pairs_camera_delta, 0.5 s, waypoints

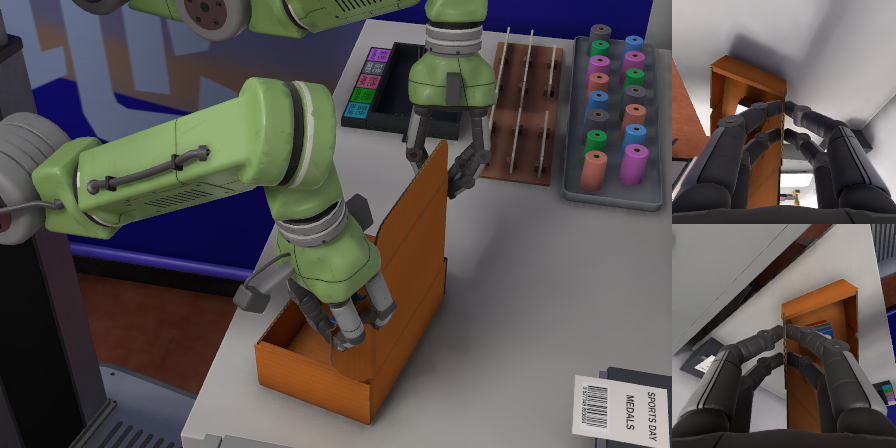R 14 95 893, 21 65 73, -66 -46 60, 0, tips 18 -5 146, 18 7 146, -18 7 146, -18 -5 145. L 126 -49 1067, 0 91 41, 100 3 -7, 0, tips 18 5 146, 18 -7 146, -18 -7 146, -18 5 146. Base. Camera 805, -1 -77 -63

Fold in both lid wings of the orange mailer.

R: position x=-8 y=-8 z=+12 rotation rx=+0.6 ry=+22.5 rz=+16.4 thumb thumb_x=+0 thumb_y=+30 thumb_z=-20 index index_x=+0 index_y=-39 index_z=-30 middle middle_x=+0 middle_y=-39 middle_z=-30 ring ring_x=+0 ring_y=+38 ring_z=-29 | L: position x=-16 y=+3 z=-1 rotation rx=-1.3 ry=-21.1 rz=-18.0 thumb thumb_x=+0 thumb_y=-29 thumb_z=-20 index index_x=+0 index_y=+40 index_z=-31 middle middle_x=+0 middle_y=+39 middle_z=-30 ring ring_x=+0 ring_y=-39 ring_z=-31 | base forward=+0 left=+0 turn_left=+0.0
